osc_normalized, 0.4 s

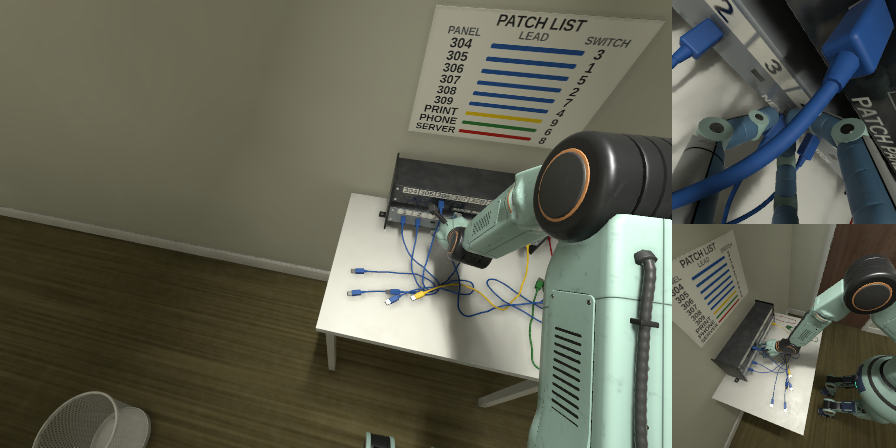R 620 13 83, 74 -4 -67, 21 -93 29, 11, tips 0 -14 148, 10 5 146, -12 10 147. Base. Camera 47 226 758, 61 13 -78, 21 -98 0

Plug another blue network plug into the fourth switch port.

[-0.007, 0.006, 0.018, 0.000, 0.000, 0.000, 1.00, 0.000, 0.000, 0.000, 0.000, 0.000, 0.000, 0.000, 0.000, 0.000, 0.000, 0.000, 0.000]
